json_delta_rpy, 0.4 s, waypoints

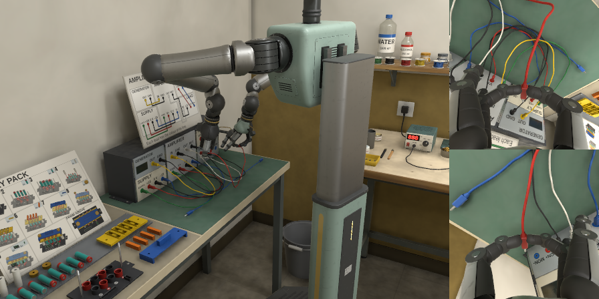R 522 -73 85, 23 16 -96, 16 97 20, 5, tips 0 -12 128, 23 89 140, 0 11 130, -23 77 145. L 382 246 178, 25 7 -97, -69 72 -12, 5, tips 0 12 128, 23 -75 146, 0 -11 131, -23 -74 146. Base. Camera -891 1245 815, 70 -61 -36, -66 -75 -3

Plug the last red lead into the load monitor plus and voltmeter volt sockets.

{"right": {"position": {"x": 61.7, "y": 29.0, "z": -22.2}, "rotation": {"roll": 2.4, "pitch": -1.6, "yaw": 24.8}, "grip": 0.00, "thumb": {"thumb_x": 0.0, "thumb_y": 17.8, "thumb_z": -13.0}, "index": {"index_x": 0.0, "index_y": 0.2, "index_z": 0.1}, "middle": {"middle_x": 0.0, "middle_y": -28.1, "middle_z": -23.0}, "ring": {"ring_x": 0.0, "ring_y": -0.6, "ring_z": 0.3}}, "left": {"position": {"x": 80.8, "y": -64.8, "z": 18.7}, "rotation": {"roll": -0.1, "pitch": -0.7, "yaw": -25.3}, "grip": 0.00, "thumb": {"thumb_x": 0.0, "thumb_y": -15.1, "thumb_z": -10.0}, "index": {"index_x": 0.0, "index_y": -2.0, "index_z": -1.0}, "middle": {"middle_x": 0.0, "middle_y": 25.0, "middle_z": -19.0}, "ring": {"ring_x": 0.0, "ring_y": -2.0, "ring_z": -1.0}}, "base": {"forward": 0.1, "left": 0.1, "turn_left": 0.0}}
